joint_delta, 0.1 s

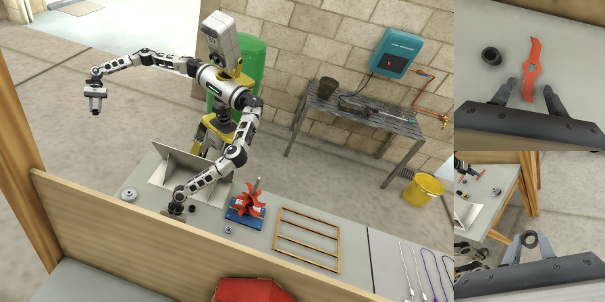R joints 79 66 -97 54 -34 62 -87, 540 -442 203, 42 60 -68, 82 -58 0, 32. L joints 74 31 -115 53 -116 40 72, 623 334 28, 45 22 -87, 43 -90 0, 60. Torso joints 468. Base. Camera 1044 847 1169, -61 -44 -66, -70 69 18

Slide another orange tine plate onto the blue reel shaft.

R500500500500500500500490 L482486503471502486493500 B500500500
